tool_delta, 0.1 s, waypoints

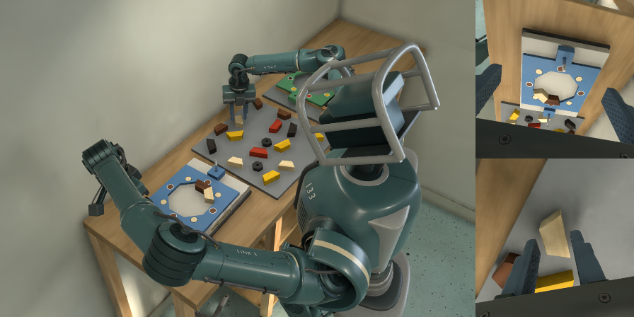R 6 1088 1329, -1 100 0, 99 1 10, 35. L -238 883 747, 17 96 23, -80 0 60, 110. Base. Camera 1139, 0 70 71, 100 0 0

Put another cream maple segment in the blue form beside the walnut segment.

R500500513499500499500 L500500501 B500500500
